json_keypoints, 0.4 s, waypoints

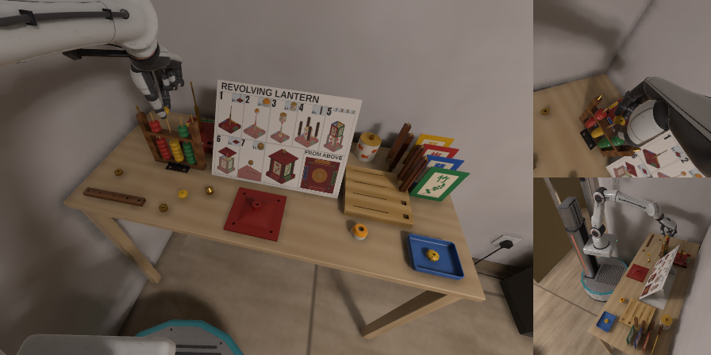R 697 1 227, 0 -1 -100, 97 24 0, 18, tips 20 47 176, 34 85 178, 9 88 177, -14 61 80, -31 59 72. Camera 107 -293 622, 66 -1 -75, 2 -100 3
{"arm": {"points": [696.7, 2.1, 347.2, 678.4, -3.4, 227.2, 715.6, 5.8, 227.2], "thumb": [20.1, 47.0, 176.2], "index": [33.6, 85.3, 177.8], "middle": [8.9, 87.8, 177.2], "ring": [-14.3, 60.8, 79.6], "little": [-31.0, 59.4, 72.2]}}

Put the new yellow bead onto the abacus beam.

{"arm": {"points": [696.6, 2.7, 338.2, 685.8, -0.9, 218.2, 708.0, 4.6, 218.3], "thumb": [21.6, 62.8, 171.2], "index": [32.0, 79.4, 175.4], "middle": [8.9, 78.9, 173.5], "ring": [-14.8, 60.7, 79.1], "little": [-30.4, 59.3, 72.1]}}
